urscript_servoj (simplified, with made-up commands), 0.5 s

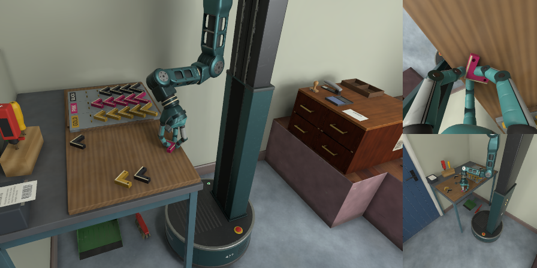R joints -22 -6 103 40 -101 88, 287 158 895, 0 0 -100, 50 -86 0, 17, tips 0 -17 152, 15 9 152, -14 8 152. Torso joints 838. Base. Camera 559 945 1487, -37 -75 -55, -91 40 6
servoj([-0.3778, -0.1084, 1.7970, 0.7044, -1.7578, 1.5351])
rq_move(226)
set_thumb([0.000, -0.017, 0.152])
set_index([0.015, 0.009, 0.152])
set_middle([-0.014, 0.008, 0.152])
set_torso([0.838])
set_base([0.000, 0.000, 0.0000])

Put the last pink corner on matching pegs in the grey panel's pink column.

servoj([-0.3576, -0.0969, 1.8956, 0.7196, -1.8704, 1.5669])
rq_move(253)
set_thumb([0.000, 0.000, 0.143])
set_index([-0.009, -0.005, 0.137])
set_middle([0.009, -0.005, 0.137])
set_base([0.000, 0.000, -0.0002])
